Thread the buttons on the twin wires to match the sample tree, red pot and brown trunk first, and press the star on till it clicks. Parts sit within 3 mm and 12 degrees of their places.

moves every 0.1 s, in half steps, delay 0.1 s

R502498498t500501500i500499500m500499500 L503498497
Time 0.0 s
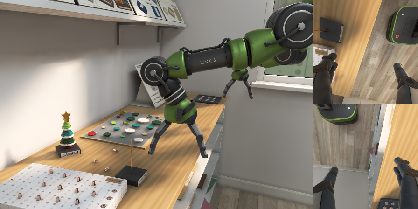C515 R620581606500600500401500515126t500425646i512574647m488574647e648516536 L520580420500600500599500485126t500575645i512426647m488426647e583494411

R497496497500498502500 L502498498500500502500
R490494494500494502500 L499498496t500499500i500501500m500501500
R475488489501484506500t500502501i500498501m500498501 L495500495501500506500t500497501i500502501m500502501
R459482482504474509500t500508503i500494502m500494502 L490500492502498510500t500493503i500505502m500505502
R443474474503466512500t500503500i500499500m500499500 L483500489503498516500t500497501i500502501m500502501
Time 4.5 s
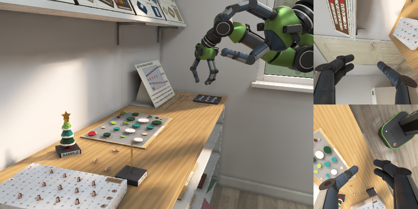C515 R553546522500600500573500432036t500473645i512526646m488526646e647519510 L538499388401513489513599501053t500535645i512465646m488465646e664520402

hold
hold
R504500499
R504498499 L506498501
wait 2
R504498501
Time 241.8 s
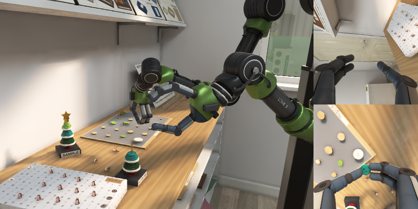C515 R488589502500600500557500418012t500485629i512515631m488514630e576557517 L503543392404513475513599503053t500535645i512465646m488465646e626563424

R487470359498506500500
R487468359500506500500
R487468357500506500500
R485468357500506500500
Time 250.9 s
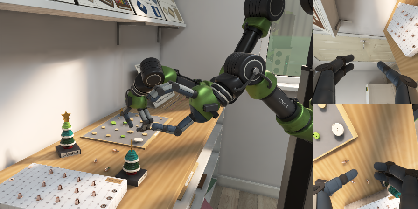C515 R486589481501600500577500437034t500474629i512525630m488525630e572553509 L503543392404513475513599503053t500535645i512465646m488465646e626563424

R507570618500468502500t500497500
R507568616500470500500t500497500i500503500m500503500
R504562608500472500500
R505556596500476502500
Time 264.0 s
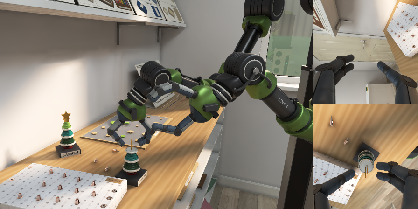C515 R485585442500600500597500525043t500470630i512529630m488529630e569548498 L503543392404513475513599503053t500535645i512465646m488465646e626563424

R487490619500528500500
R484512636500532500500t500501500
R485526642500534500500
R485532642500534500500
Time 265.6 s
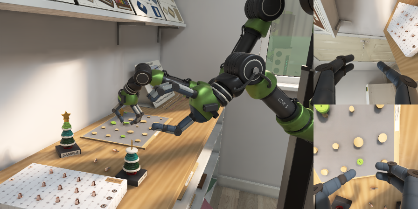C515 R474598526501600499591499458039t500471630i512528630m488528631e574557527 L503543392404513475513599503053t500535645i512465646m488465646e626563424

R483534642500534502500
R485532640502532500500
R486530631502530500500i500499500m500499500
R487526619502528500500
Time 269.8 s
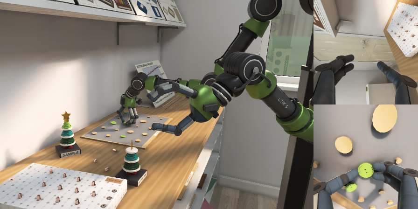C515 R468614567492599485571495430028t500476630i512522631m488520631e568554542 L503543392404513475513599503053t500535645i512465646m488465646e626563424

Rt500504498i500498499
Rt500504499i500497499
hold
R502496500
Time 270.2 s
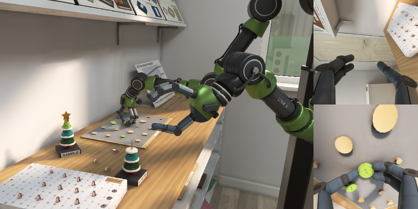C515 R468614567493599485571495430026t500478629i512521630m488520630e568554542 L503543392404513475513599503053t500535645i512465646m488465646e626563424

R502492500504500498500
R502484496512500495500
R501472492521500490500t500504499i500497499m500497500
R504462470523500488500t500503499i500497499m500497500
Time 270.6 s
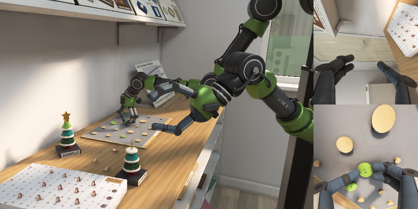C515 R468613567494599489571496430022t500480628i512520630m488519630e568554541 L503543393404513475513599503053t500535645i512465646m488465646e626563424

R507456433519498490500
R512454401513498493500t500504498
R517458378i500497499m500496498
R520460368502496498500
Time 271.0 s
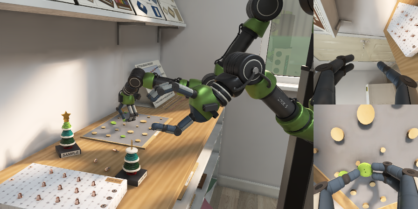C515 R469606557499600499572500430022t500480628i512519630m488519630e568554536 L503543392404513475513599503053t500535645i512465646m488465646e626563424

R520462366t500505498i500496499
R520462366500496500500
R520464366
R520464366
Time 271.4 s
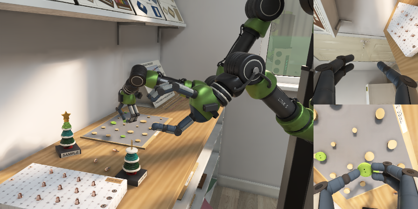C515 R472600535499600500573501432022t500480629i512519630m488519630e571556529 L503543392404513475513599503053t500535645i512465646m488465646e626563424

R520462366498498500500
R520462366498496498500
R520462366
R520462366500496498500
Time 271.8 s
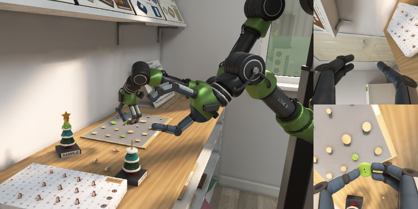C515 R475594514499600500574500432022t500480629i512519630m488519630e571555522 L503543392404513475513599503053t500535645i512465646m488465646e626563424

R520462366
R520462366500496500500
R522464366
R520462366
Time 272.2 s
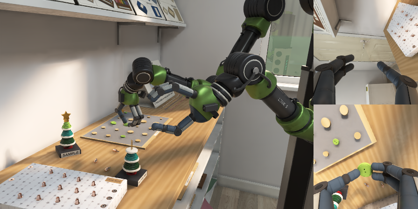C515 R478588492500600500575500434022t500480629i512519630m488519630e569553514 L503543392404513475513599503053t500535645i512465646m488465646e626563424

R520462368498498500500
R520462368
R520462368498496500500
R520464366
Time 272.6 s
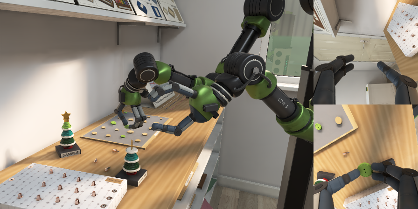C515 R481583470499600500576500435022t500480629i512519630m488519630e566549504 L503543392404513475513599503053t500535645i512465646m488465646e626563424

R520470366500496500500
R520480370
R519492380
R516502400498498500500
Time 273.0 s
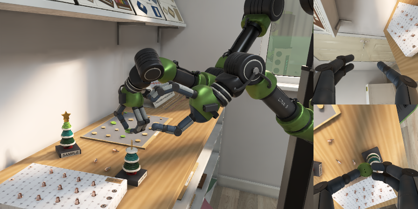C515 R484578449500600500577501436022t500480629i512519630m488519630e563542492 L503543392404513475513599503053t500535645i512465646m488465646e626563424

R513508429498498500500
R509510459
R506506479
hold
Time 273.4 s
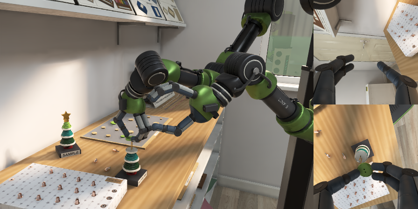C515 R485580437500600500577500437022t500480629i512519630m488519630e562536485 L503543392404513475513599503053t500535645i512465646m488465646e626563424

hold
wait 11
R500498504
hold
R500498506
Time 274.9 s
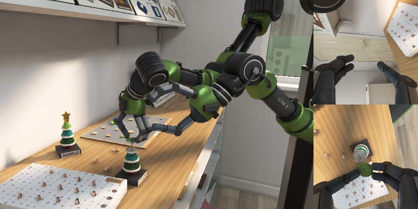C515 R485580436500600500578500437022t500480629i512519630m488519630e562536484 L503543392404513475513599503053t500535645i512465646m488465646e626563424

hold
hold
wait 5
R502498506502498502500
R503498510
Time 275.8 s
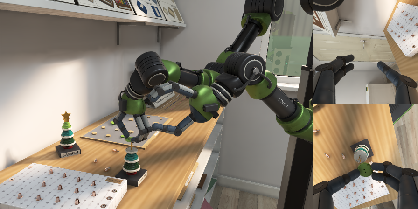C515 R485580437500600500578500437022t500480629i512519630m488519630e562536484 L503543392404513475513599503053t500535645i512465646m488465646e626563424

R503498514504498504500
R503498516504498504500
R503498516504498504500
R503498516504498504500
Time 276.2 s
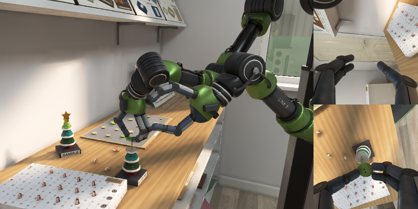C515 R485580438498600501578502438022t500480629i512519630m488519630e563537485 L503543392404513475513599503053t500535645i512465646m488465646e626563424

R503498516504498506500
R503500516
R503504516504498504500
R503506512
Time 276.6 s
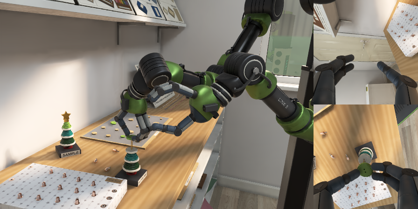C515 R485580441496600504579506439022t500480629i512519630m488519630e564539486 L503543392404513475513599503053t500535645i512465646m488465646e626563424

R503508508
R502510504500500502500
R502512502i500497499m500495497
R502514502
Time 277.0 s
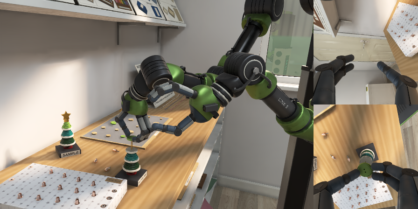C515 R486581442495600505579507439022t500480629i512519630m488519630e565540487 L503543392404513475513599503053t500535645i512465646m488465646e626563424

R502512502
R502510502
hold
hold
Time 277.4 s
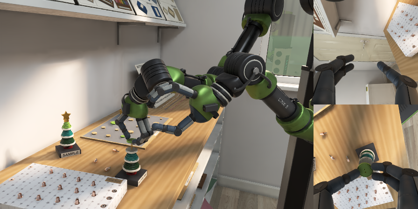C515 R486584442494600505579508439022t500480629i512519630m488519630e565540487 L503543392404513475513599503053t500535645i512465646m488465646e626563424

hold
hold
R502502502
R502510502
R502520502
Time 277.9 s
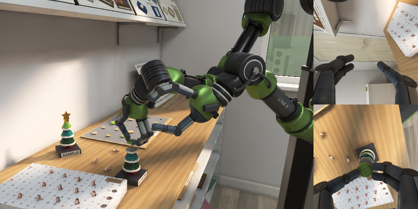C515 R486584442494600505579508439022t500480629i512519630m488519630e565540487 L503543392404513475513599503053t500535645i512465646m488465646e626563424

R502528502
R502526504
R502522504
hold
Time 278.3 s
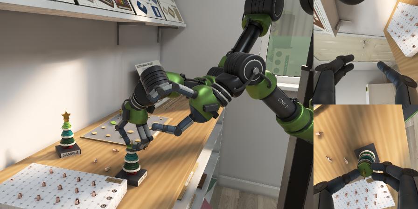C515 R486589442494600505579508439022t500480629i512519630m488519630e565541488 L503543392404513475513599503053t500535645i512465646m488465646e626563424

R502506502t500504498i500498499m500496498
Rt500501500i500499500m500499500
Rt500499500i500501500m500501500
Rt500498500i500502500m500502500
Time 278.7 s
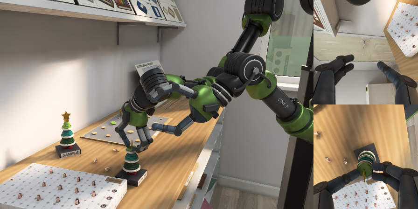C515 R486590442494600505579508439022t500480629i512519630m488519630e566541488 L503543392404513475513599503053t500535645i512465646m488465646e626563424

Rt500496500i500504500m500504500
Rt500495500i500505500m500505500
Rt500494500i500506500m500506500
hold
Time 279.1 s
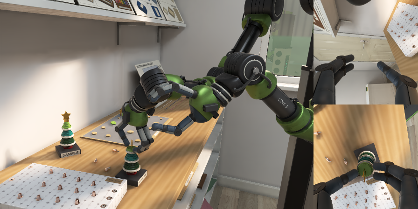C515 R486590442494600505579508439031t500476629i512523630m488523630e566541488 L503543392404513475513599503053t500535645i512465646m488465646e626563424

hold
hold
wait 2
R502486502500500498500
R502472502498500496500
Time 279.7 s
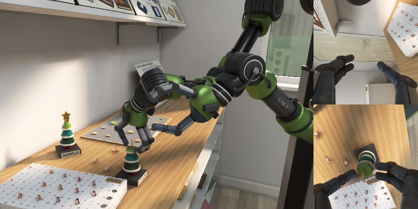C515 R486590442494600505579508439038t500472629i512527630m488526630e566541488 L503543392404513475513599503053t500535645i512465646m488465646e626563424

R500446502496500494500
R499426508491500493500
R493426535491502493500
R483440566493504492500
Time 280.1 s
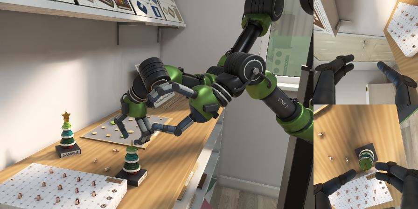C515 R485582442497600502579503439038t500472629i512527630m488526630e564540488 L503543392404513475513599503053t500535645i512465646m488465646e626563424

R476470598498506496500
R471496619500508498500
R468516629500508500500
R468528631500508500500
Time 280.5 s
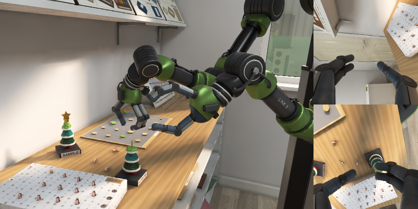C515 R481577457500600500577500436038t500472629i512527630m488526630e563542494 L503543392404513475513599503053t500535645i512465646m488465646e626563424

R468534633500508500500t500502500i500498500m500499500
R468536633500508500500i500499500
R468536631500508500500i500498500m500498500
R468536631500508500500t500499500i500500501m500500501
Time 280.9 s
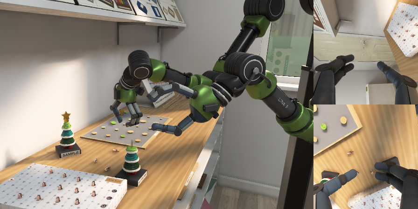C515 R476583478500600500574500433035t500474629i512526630m488526630e563547504 L503543392404513475513599503053t500535645i512465646m488465646e626563424

R468536631500508500500t500500501m500500501
R466538631500508502500i500499500
R466536631500508502500m500499500
R468536631502508502500
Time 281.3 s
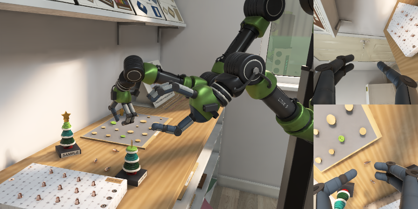C515 R470589499500600500571499430035t500474630i512525631m488526631e563549513 L503543392404513475513599503053t500535645i512465646m488465646e626563424

R468538631502508500500t500501500
R468538631500508500500
R468536631500508500500m500499500
R468536631500508502500
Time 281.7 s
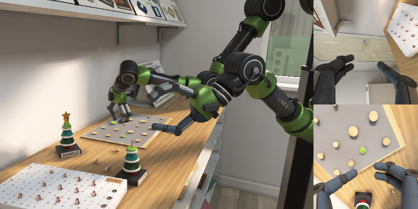C515 R464595520501600500568499427033t500474630i512525631m488525631e561550521 L503543392404513475513599503053t500535645i512465646m488465646e626563424

R468536631500508502500t500501500i500499500m500499500
R468536631500508502500
R468536631502508502500m500499500
R468536629502508502500
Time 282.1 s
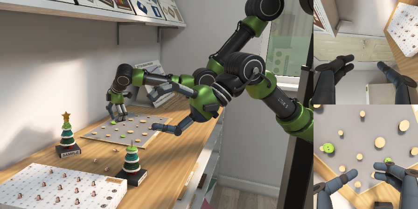C515 R458601541501600499565499424032t500475630i512524631m488524631e557548529 L503543392404513475513599503053t500535645i512465646m488465646e626563424

R469532619502508502500
R474528606t500501500
R482522582500504502500i500499500
R488514557
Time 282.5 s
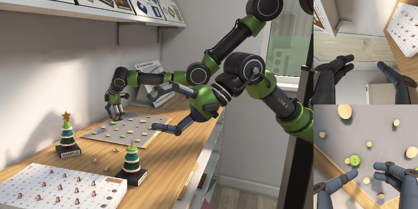C515 R453607560500600500562500421031t500476630i512524631m488523631e550542536 L503543392404513475513599503053t500535645i512465646m488465646e626563424

R494506533500502502500
hold
hold
hold
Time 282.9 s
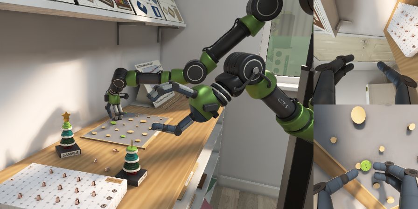C515 R452608566500600500561500421030t500476630i512523630m488523631e548540540 L503543392404513475513599503053t500535645i512465646m488465646e626563425

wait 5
R502498498
R502498496
hold
hold
R502498500
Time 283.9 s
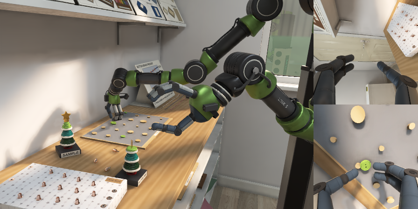C515 R452608565500600500561500421030t500476630i512523630m488523631e548540540 L503543392404513475513599503053t500535645i512465646m488465646e626563425

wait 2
R502498500502500500500
R502498500504500504500
R504498498509500507500
R506498498513500511500
R506500498515500513500
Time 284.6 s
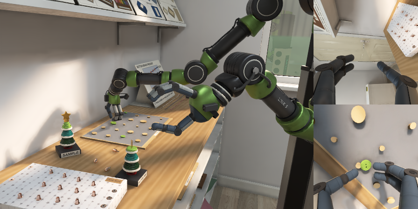C515 R452608566498600502561503421030t500476630i512523630m488523631e549541539 L503543392404513475513599503053t500535645i512465646m488465646e626563425

R506504500515500515500
R504512500513500511500
R502520502509500507500
R500524502
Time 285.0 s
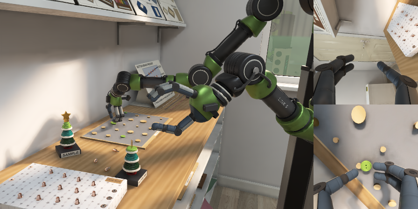C515 R452609565491599510560513421030t500476630i512523630m488523631e553545537 L503543392404513475513599503053t500535645i512465646m488465646e626563425

R500522502
R500514502500500502500
hold
hold
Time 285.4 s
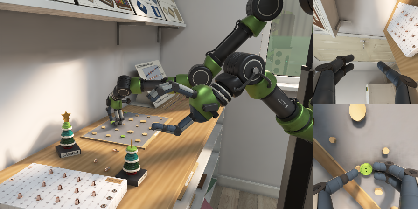C515 R452613566490599512560516421030t500476630i512523630m488523631e553544537 L503543392404513475513599503053t500535645i512465646m488465646e626563424

hold
Rt500504500i500496500m500496500
Rt500505500i500495500m500495500
Rt500505500i500495500m500495500
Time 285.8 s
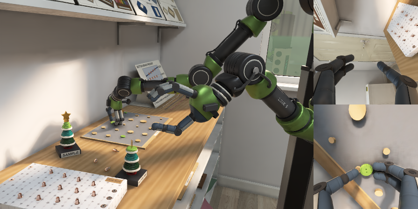C515 R452613566489599512560516421026t500478630i512521631m488522631e553545537 L503543392404513475513599503053t500535645i512465646m488465646e626563425

Rt500505500i500495500m500495500
Rt500505500i500495500m500495500
Rt500501499i500499499m500499499
Rt500503498i500498498m500498498
Rt500505496i500496497m500496497
